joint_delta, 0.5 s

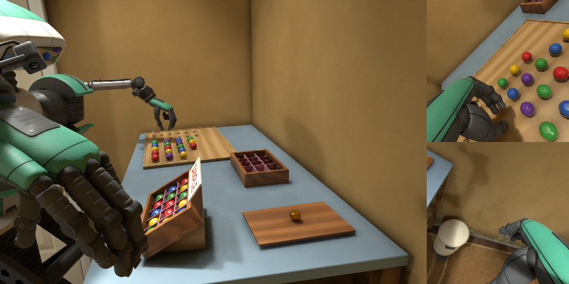R joints 114 82 -75 108 -97 81 -154, 519 -377 216, 0 0 -100, 100 0 0, 96, tips 15 -12 123, 21 106 124, 4 106 125, -13 107 122, -28 104 102. L joints 94 141 -86 103 118 -56 -36, 222 647 80, 2 -1 -100, -99 -13 -2, 17, tips 15 -31 125, 23 -63 125, 6 -63 125, -10 -40 66, -21 -39 60. Torso joints 171. Base. Camera 700 -593 377, -20 94 -28, 98 19 -5

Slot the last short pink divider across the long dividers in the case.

Ri500500500r500500500 L510544460404490516493501t500499500i500500500m500500500r500500500l500500500
